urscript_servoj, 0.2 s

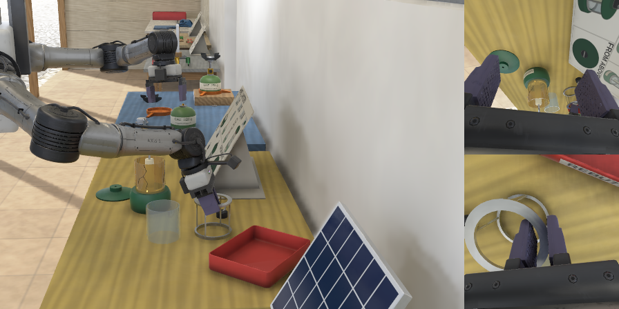R joints 70 68 -85 98 62 -64 -124, 549 -453 87, 35 -13 -93, -32 -95 0, 16. L joints 82 28 -72 100 86 -97 131, 525 70 258, 4 -15 -99, 86 -49 11, 94. Torso joints 372. Base. Camera 231 -1813 643, 25 92 -29, 97 -26 1
servoj([1.2142, 1.1812, -1.4817, 1.7116, 1.0751, -1.1234, -2.1603]) # right
rq_move(210) # right
servoj([1.4366, 0.4812, -1.2513, 1.7411, 1.5079, -1.6879, 2.2788]) # left
rq_move(0) # left
set_torso([0.372])
set_base([0.000, 0.000, 0.0000])

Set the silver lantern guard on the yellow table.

servoj([1.2142, 1.1800, -1.4813, 1.7115, 1.0726, -1.1269, -2.1505]) # right
rq_move(178) # right
